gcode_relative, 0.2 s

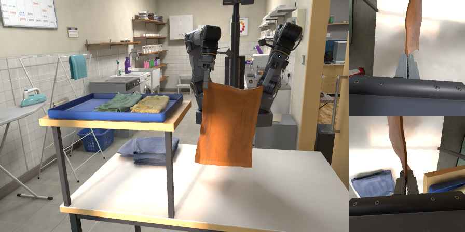R 604 -115 1218, 24 -7 -97, 97 0 24, 3. L 603 132 1230, 22 -41 -89, -97 0 -24, 2. Base. Camera 1803 14 1415, -94 -22 -27, -21 98 -3

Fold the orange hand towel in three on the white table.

T1 G91 G1 X0.0 Y0.0 Z0.0 A0.0 B0.0 C0.0 S3.9
T2 G91 G1 X0.0 Y0.0 Z0.0 A0.0 B0.0 C0.0 S3.5
